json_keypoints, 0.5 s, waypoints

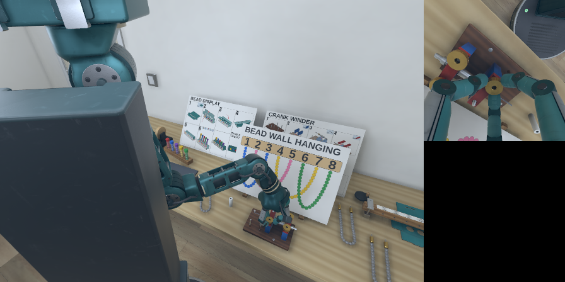R 118 -394 80, 0 0 -100, 40 92 0, 21, tips 0 -19 153, 17 10 152, -16 9 153. Base. Camera -343 -175 738, 83 -4 -56, -7 -100 -3
{"arm": {"points": [117.6, -393.3, 200.0, 109.4, -412.7, 80.1, 125.7, -374.9, 79.9], "thumb": [0.0, -19.1, 152.6], "index": [16.5, 9.5, 151.8], "middle": [-16.0, 9.2, 152.7]}, "base": [0.0, 0.0, 0.000]}

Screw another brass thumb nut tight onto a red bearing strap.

{"arm": {"points": [118.4, -393.9, 199.9, 104.9, -394.5, 80.0, 130.2, -393.2, 79.8], "thumb": [0.0, -10.8, 148.4], "index": [8.2, 4.4, 147.8], "middle": [-5.0, 2.2, 146.8]}, "base": [0.2, 0.0, 0.000]}
